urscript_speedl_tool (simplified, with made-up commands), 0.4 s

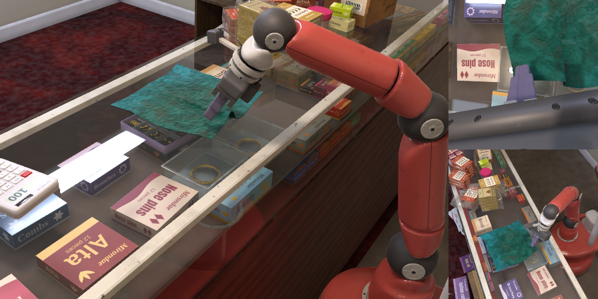R -2 545 917, -47 87 16, 32 0 95, 0. Camera 1510, 3 57 82, 100 -4 0

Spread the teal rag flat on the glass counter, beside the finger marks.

speedl(in_tool([-0.016, -0.013, 0.065, 0.00, 0.03, -0.01]), a=5)
rq_move(255)
